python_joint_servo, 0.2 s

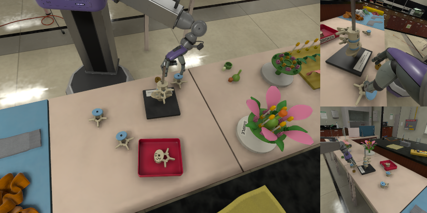R joints -69 77 256 -36 -101 159, 416 579 866, 40 6 -91, 15 -99 0, 65, tips 15 8 122, 24 88 123, 7 87 123, -9 31 79, -18 32 70. Torso joints 705. Base. Camera 1023 482 1551, -51 4 -86, -1 100 6
arm.servo_j([-1.208, 1.352, 0.256, -0.630, -1.767, 2.775])
arm.gripper.move(0.065)
arm.move_thumb(0.015, 0.008, 0.122)
arm.move_index(0.024, 0.088, 0.123)
arm.move_middle(0.007, 0.087, 0.123)
arm.move_ring(-0.009, 0.031, 0.079)
arm.move_little(-0.018, 0.032, 0.070)
torso.move(0.705)
base.move(0.000, 0.000, 0.000)

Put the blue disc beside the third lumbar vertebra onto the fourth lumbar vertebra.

arm.servo_j([-1.254, 1.331, 0.278, -0.612, -1.775, 2.830])
arm.move_thumb(0.015, 0.007, 0.122)
arm.move_index(0.024, 0.087, 0.123)
arm.move_middle(0.007, 0.088, 0.123)
arm.move_ring(-0.009, 0.031, 0.078)
